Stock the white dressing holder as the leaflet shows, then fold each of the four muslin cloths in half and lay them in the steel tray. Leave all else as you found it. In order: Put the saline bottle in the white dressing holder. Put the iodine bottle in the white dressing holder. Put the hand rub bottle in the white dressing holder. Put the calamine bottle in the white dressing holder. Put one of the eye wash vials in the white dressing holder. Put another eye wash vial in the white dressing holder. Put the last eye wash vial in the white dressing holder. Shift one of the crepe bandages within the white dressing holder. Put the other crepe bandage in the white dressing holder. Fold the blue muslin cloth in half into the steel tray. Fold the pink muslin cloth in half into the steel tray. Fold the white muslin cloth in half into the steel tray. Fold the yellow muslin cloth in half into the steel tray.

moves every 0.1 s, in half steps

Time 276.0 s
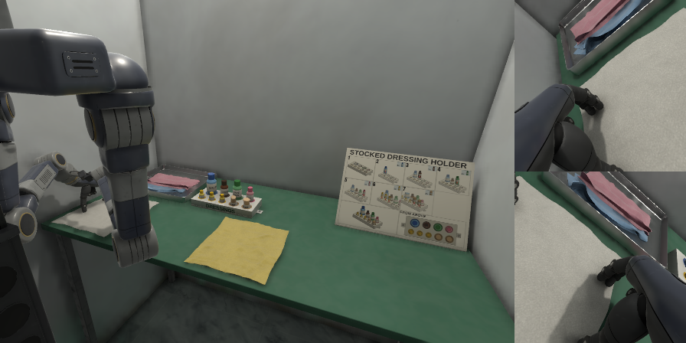C522 R386637474494600502527500596082t515499625i523595625m506595625r490540566l478539559e429606386 L340637491500600501467501406082t515502625i524405626m507405625r490460566l479461559e347602394

hold
Lt500497500m500502500
Lt501493501i500503500m500504500r500500498l500500498
Lt501489501i500505500m500506500r500500497
Rt500503500i500496500m500496500 Lr500500497l501500497
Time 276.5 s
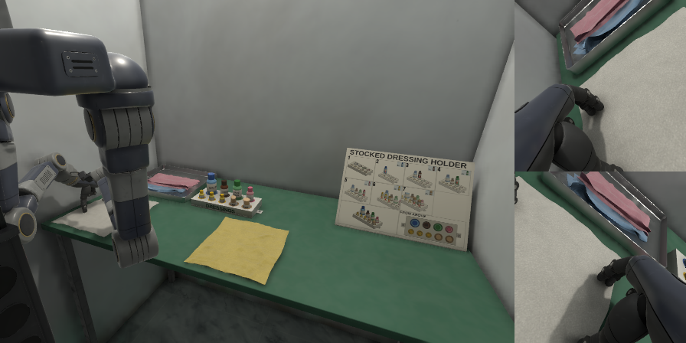C522 R386637474494600503527499596082t515499625i523595625m506595625r490540566l478539559e429606386 L341637491500600501467501406078t515500625i523408626m506407625r490460564l479461558e347602394

Rt500510500i500488500m500488500 Lt501489501i500503501m500506500r500500497
Rt500511500i500488500 Lt501489500i500503500m500505500r500500497l501500498
Rt500511500i500488500m499500500 L500504500i500503500r500500497l500500498
Rt500510500i500489500 Li500503500m500503500r500500497l500500498
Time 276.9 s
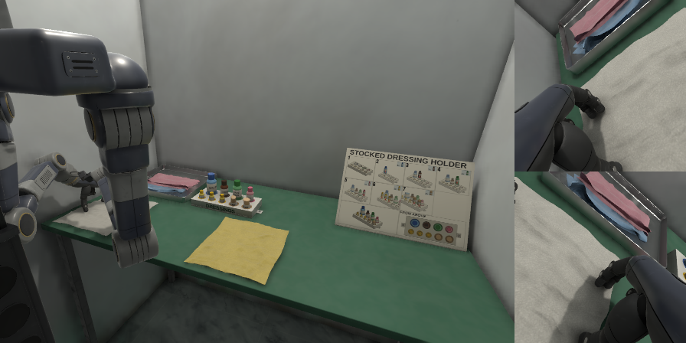C522 R386637474494600503527499596065t515507625i523582625m507591625r490540566l478539559e429606386 L340637491500600501467501406069t515496625i523412626m506411625r490460561l479460555e347602394

Rt500510500i500495500m500503500 L500504500500500500500t501490500i500504500m500505500r500500497l500500498
Rt501510500i500496500 Lt501490500l500499498
Rt501505500 Lt500490500i500504500m500505500r500499498l500499498
Rt501502500i500497500m500496501 L502504500t500490500i500504500m500505500
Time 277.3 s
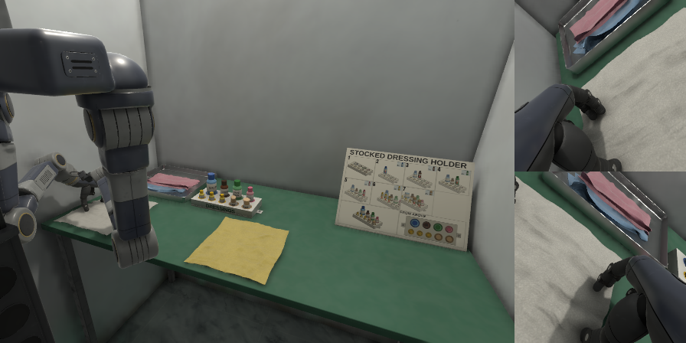C522 R386637473494600502527500596058t515511625i523575625m507594625r490540566l478539559e429606386 L340637491500600500467500406062t515492625i524414626m506415625r491460558l479460552e346602394

Rt501507499i500495499m500493500r500500497l501501498 Lt501490499i500505499m500505499r499499499l500499499
Rt501510499i500494499m500492500 Lt501490499m500505499r499499499l500499499
Rt500510499i500495499m499492500r500500497l501501497 Lt501489499i500505500m500505500
Rt500509499i500496500m499491500r500500497 Lt501488499i500505500m500505500r500498499
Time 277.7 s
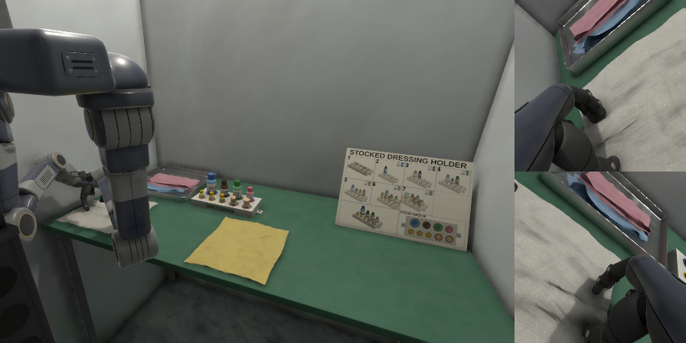C522 R386637474494600502527499596047t516518624i523569624m507590625r490540563l479540557e429606386 L340637491500600500467500406053t515488624i524418625m506421625r490459557l478459551e346602394

Rt500507499i500496500m499491500r500500497l500500498 Lt501489499i500506500m500505500
Rt500506500i500496500m500491500r500500497l500500498 Lt501490499i500507499m500505499
Rt500505500i500496500m500491500r500500497l500500498 Lt500491499i499508499m500505499
R499506494t500504500i500496500m500491500l500501498
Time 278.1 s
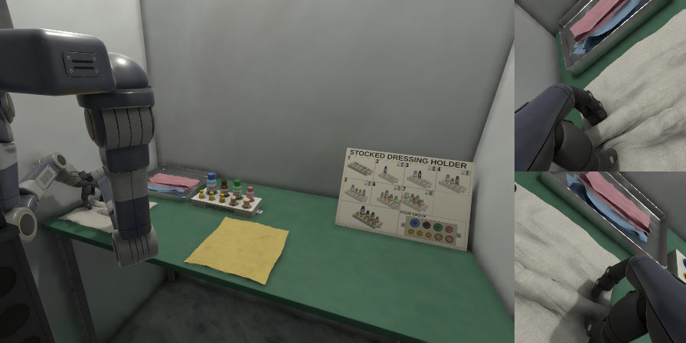C522 R387637474494600503527499596035t516525624i523564625m506586625r490540560l479540554e429606386 L341637491500600500467500406038t515479624i524425625m506427624r490457556l478458551e347602394

Rt500504499i500496499m500491499r500501497l500501498 Lt501492499i500505500m500504500
Rt500501500i500498500m500492500r500501498l500501498 Li500503500
Rt500499500r500502499 Lt501495499
Rt500497501r500501501l500500501 Lt500499500r500500501l500500501
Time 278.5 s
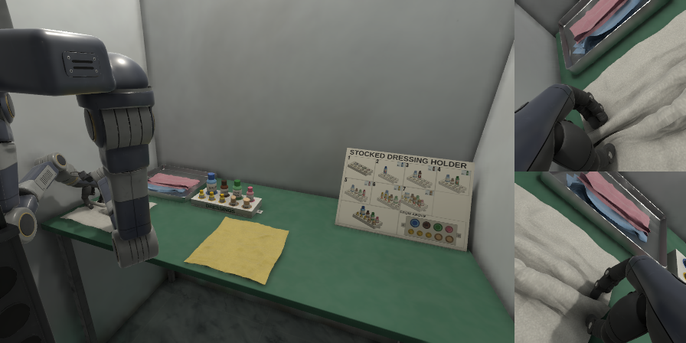C522 R387637474494600503527499596029t516527623i523561624m507582625r490541557l478541552e429606386 L341637491500600501467501406028t516473623i523429624m506431624r490457556l478458551e347602394

Rr500501502l501499502 Lt500501501m500500501r500500502
Rt499497500r500500503l501499503 Lt500502501i500500501r500501503l501501502
Rm500496500r500499503 Lr500501503l501501503
Rr500499503l500499502 Lr500501503l501501503
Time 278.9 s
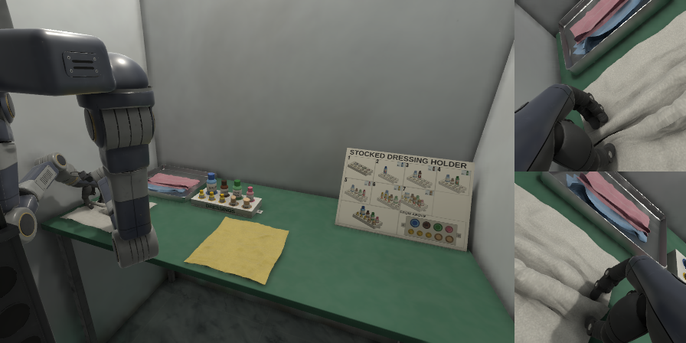C522 R387637474494600503527499596032t515525624i523561625m507582625r490541560l479540555e429606386 L341637491500600501467501406028t516473624i523430625m506431625r490458559l479459553e347602394

Rt500498501i500501501l500499502 Li501501500m500501500r500501503l500501503
Rr500500502 Lr500501503
Rl500500502 Ll500501502
Rr500500502 Lr500500502
hold
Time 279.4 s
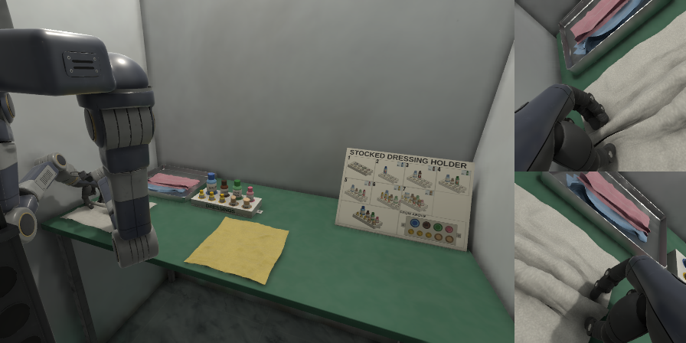C522 R387637474494600503527499596033t515525624i524562626m507582625r491541564l478540558e429606386 L341637491500600501467501406027t516474624i524430625m506432625r490459563l478461557e347602394

Rt500500499i500499500m500495500 Lt499500500i500501500l500500501
R499506494498500498500t500505499i500496499m499493499r499500499l501500499 Lt499496500i500503500m500503500
R497504492497500494500t501509498i499495498m499491499r499500497l501500498 Lt500492498i499505499m500505499r500500497l501499498
Rt501509498i499495498m499490499 Lt500490498i499507499m500505499
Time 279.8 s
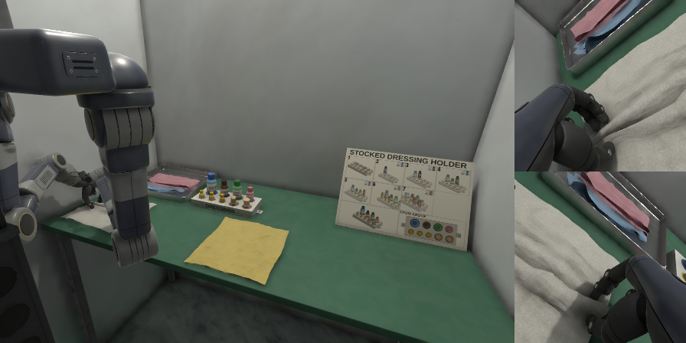C522 R386637473497600502527499596022t516530623i523558624m506577625r490541562l479540557e428606386 L341637491500600501467501406020t516469623i523431625m506436624r490459562l479460557e347602394

Rt501507498r500500497l500500498 L500504496500502500500t500491498i499507499m500504499
R501502496500500500500t500504499i500497499m500494499r500500497l500500498 L500502496502502500500r500500497l500500498
R501502496t500503500i500498500l500501498 L500502496502500500500t500497500i500506499m500503500l500500498
R500502496502500500500i500498500r500501497l501501498 Lt500498500i500506499r500500497l500499498
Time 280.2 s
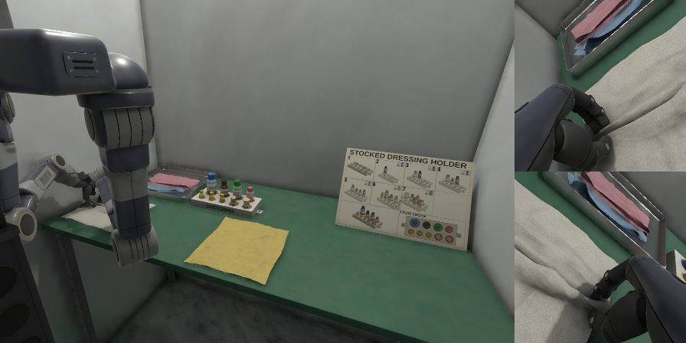C522 R386637473497600503527498596013t516535622i523554623m506572624r490541559l478540554e428606386 L341637491501600503467503406009t516462622i523436625m506439624r490459559l479460554e347602393

Rt500502500i500498500m500496500l501501498 L500502496502500500500t500497500i500505499m500503500r500499497l500499498
R500500498502500500500t500503500i500497500m500496500r500501498l500501498 L500502496504500498500t500497499i500505499m500503499l500499498
R502500498504500500500r500501498 Lt500497499m500503499l500499498
R502500498504500500500t500504499i500497500m500496500l500501499 L500502498502500500500t500497499i499504499m500503499r499499499
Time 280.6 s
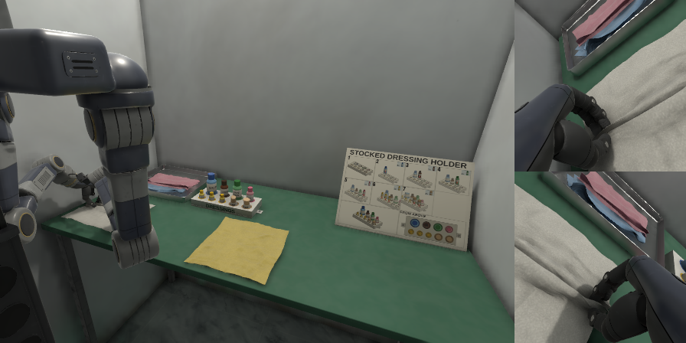C522 R386637473497600505527496596009t516536622i523552624m506569624r490542557l478541552e429606385 L341637491502600504467505406003t516460621i523441624m506443623r490458557l478458551e348601392

Rt500505499r500501499 L500500498502500500500
R500502498502500498500i499496499m500497500l500500499 L500500498502500500500t500497500r499499499
Rt500505499 Li500502500
R502502498502500500500t500506499i499496499m500497500
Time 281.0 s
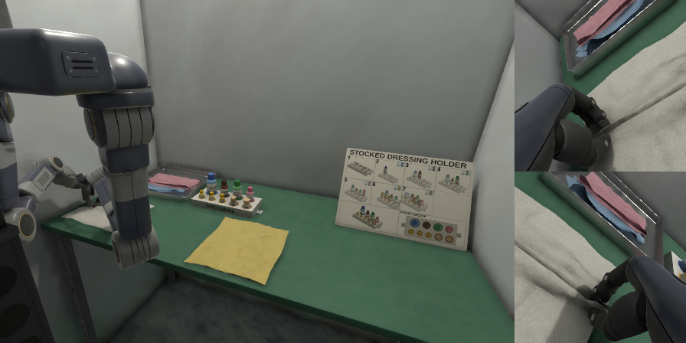C522 R386637473498600506527495596006t516537622i523552624m506566624r490542556l478542551e429606385 L341637491502600505467506406001t516459622i523442624m506444623r490458556l478458551e348601392

R502502500i499495499 Lt500497499i500503500m499502500r500499500
Rt500506498 Lt500496499
Rt500507498i499493498m500498499 Lm500503500
Li500503499
Rt500508498 Lt500495498m500503499
Rm500499500 Li500504499
Rm500499500
Ri499493498
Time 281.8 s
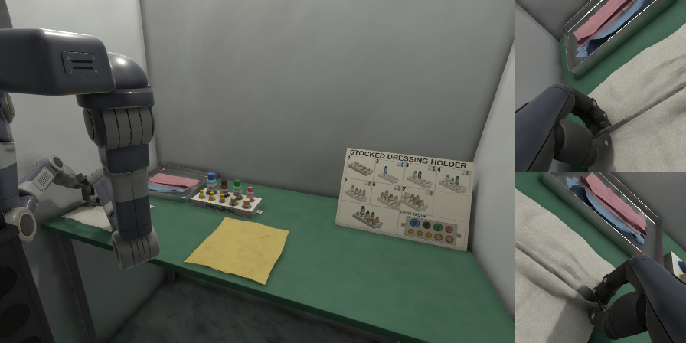C522 R386637473498600507527494596004t516538623i524551625m506562623r490543556l478542551e429606385 L341637491502600505467506406000t516459622i524444624m506445624r490457556l478458551e348601392

Rm500499500 Li499503499
R502502500t500509497
R502500500m500499500 L500498498
R504496500i497493498m500499500 L500496498
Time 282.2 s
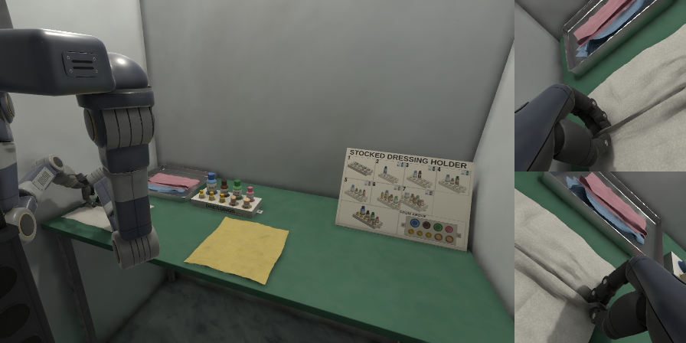C522 R386637473498600507527494596002t515539623i525550626m506561623r490543556l478542551e429606385 L341637491502600505467506406000t516459622i523444624m506445624r490457556l478458551e348601392

R504494498 L500494500
R502492498t502508498m500499500 L502490500
R500490498i498493497m500499500 L502488498
R500488498i498492497 L500488496
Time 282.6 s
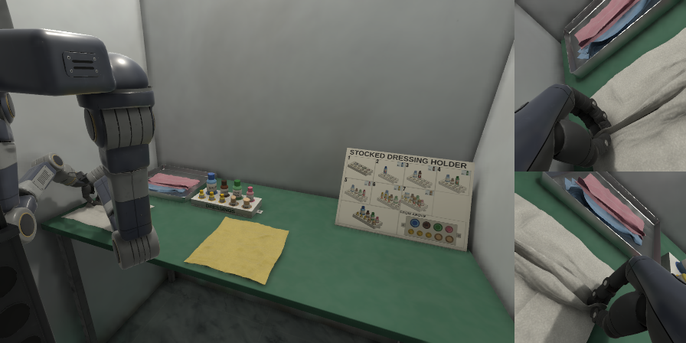C522 R387635473498600507527494596000t514540623i524551626m506560623r490543556l478542551e429606385 L341635491502600505467506406000t516459622i523444624m506445623r490457556l478458551e348601392

R500484498t502508498m500499500 L500486498
R502482498 L502482498
R502478498m500499500 L502478498
R502474498t502509497i498491497m500498500 L502474498
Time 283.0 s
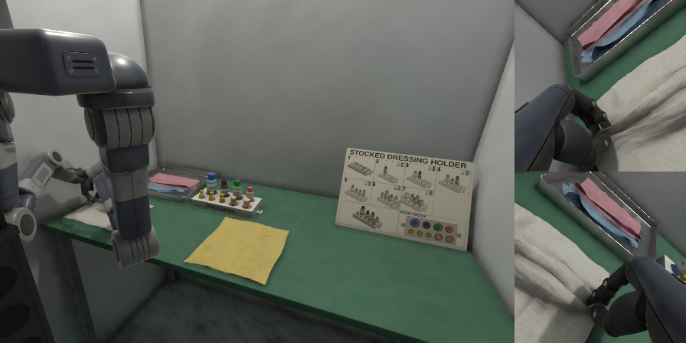C522 R387631473498600507527494596000t514540623i524550626m506559623r490543556l478542551e429606386 L341631491502600505467506406000t516459622i523444624m506445623r490457556l478458551e348601393

R502472498 L502470498
R502470498 L502470498
R502480498t503510497i497492497e490498499 L502482498
Rm500499500
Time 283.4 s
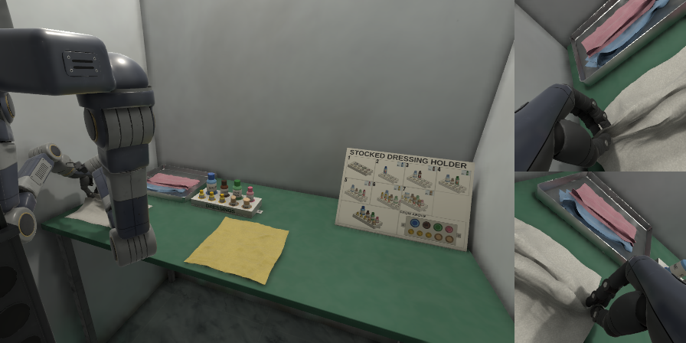C522 R387626473498600507527494596000t513541623i525549625m506558623r490543556l478542551e427605386 L341627491502600505467506406000t516459622i523444624m506445623r490457556l478458551e346602394

hold
hold
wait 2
R506476501506500499500 L506474499506500497500
R513454504510500497500 L510450501510500497500
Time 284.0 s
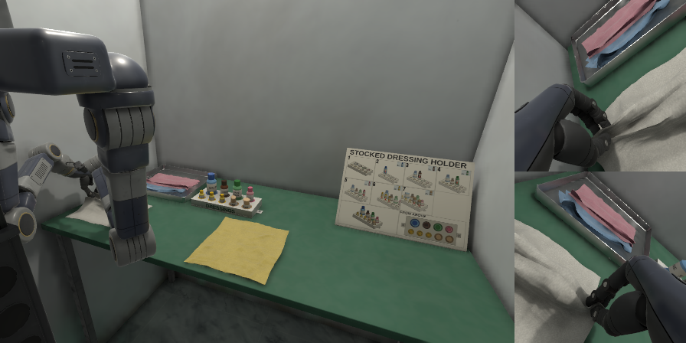C522 R387624473498600508527492596000t513541623i525549625m506558624r490543556l478542551e427605386 L342625491503600507467508406000t516459622i523444624m506445623r490457556l478458551e346602394

R515444506512500497500 L512442502512500497500
R515444508512500497500 L512444502512500497500
R513446508512500497500 L513446504512500497500
R516446512512500497500 L513446508512500497500
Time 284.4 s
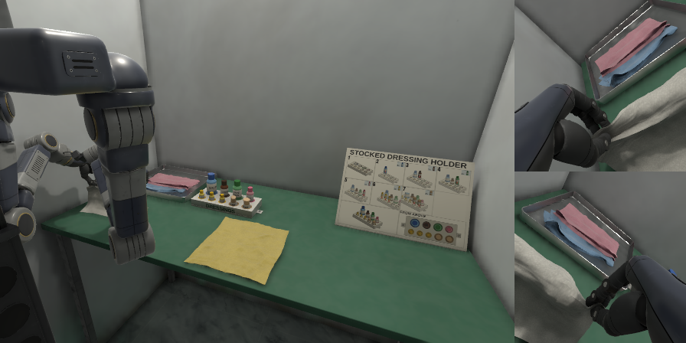C522 R391612476501599517527484595000t513541623i525549625m506558624r490543556l478542551e426605388 L344612492505599516467517407000t516459622i523444624m506445623r490457556l478458551e345602395

R523448519514500496500m500499499 L520446518513500494500
R528448531516500496500 L528446529515500494500
R533452540518500496500 L533450538517500494500
R538456546517500494500 L536456546517500494500
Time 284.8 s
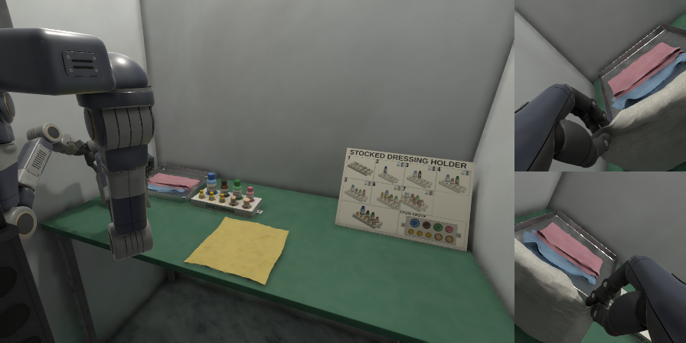C522 R397601483504596528526472593000t513541623i525549625m506557623r490543556l478542551e424604391 L350601499509596527468528410000t516459622i523444624m506445624r490457556l478458551e340604401

R539462552518500496500 L537464552517500494500
R537470558518500496500 L537470558515500494500
R536482564514500496500 L536482564513500494500
R533492570510500497500 L533492570512500497500
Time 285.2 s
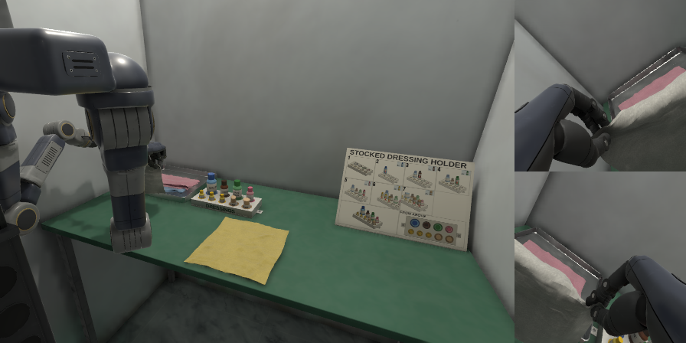C522 R405594497507592539524461589000t513541623i525549625m506557623r490543556l478542551e422603395 L358595513513592537469539413000t516459622i523444624m506445624r490457556l478458551e333606412

R533498572510500497500 L531498573510500497500
R533500572510500499500 L531500573510500497500e468494563
R531500573510500499500 L533500572510500497500e472492562
R531500573510500499500 L531500573510500497500
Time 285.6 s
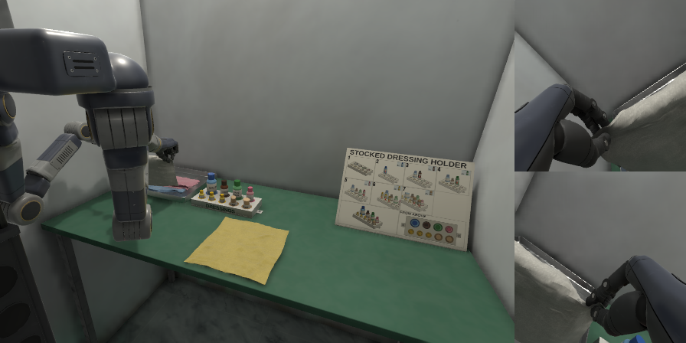C522 R412594514509589544524455586000t513541623i525549625m506557623r490543556l478542551e421601403 L366594530515589543470545416000t516459622i523444624m506445624r490457556l478458551e327605426

R533500572510500497500 L531498573510500497500
R533500572510500499500 L529500571510500497500
R529504569510500499500 L529504567508500497500
R526506563508500499500 L526506563506500497500
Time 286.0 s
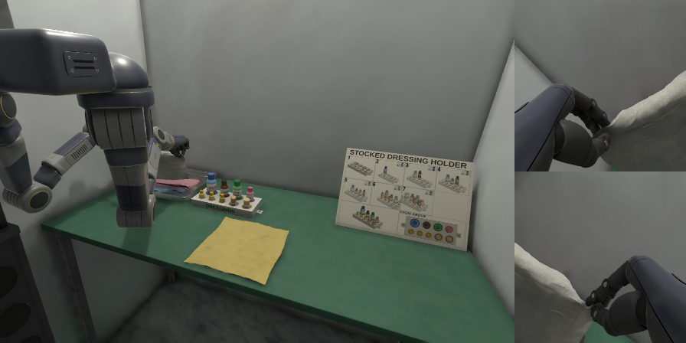C522 R419595530510586550523449583000t513541623i525549625m506557623r490543556l478542551e420597412 L372595546517586548471551419000t516459622i523444624m506445624r490457556l478458551e325601439

R524508560506500499500 L524508562506500497500
R521510558e495476539 L521510558506498499500
R521512556504500500500 L519512556506498499500
R521512556506500497500 L519510558
